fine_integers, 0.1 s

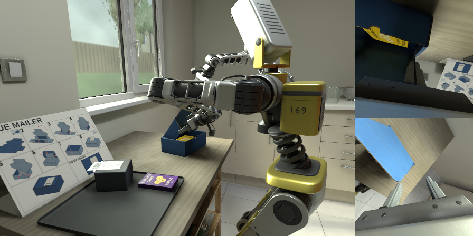R 474 -183 282, 41 2 -91, 87 -31 39, 62. L 445 20 128, 83 6 -55, -9 100 -3, 2. Base. Camera -179 835 403, 61 -77 -20, -79 -62 -3
47412,-18264,28180,23078,16914,5205,6177,44517,2010,12777,-1113,21482,185,175,0,0,0

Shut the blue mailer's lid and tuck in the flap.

48742,-14503,28313,19960,19985,4463,6177,44472,2046,12613,-1140,21619,180,0,5,6,2
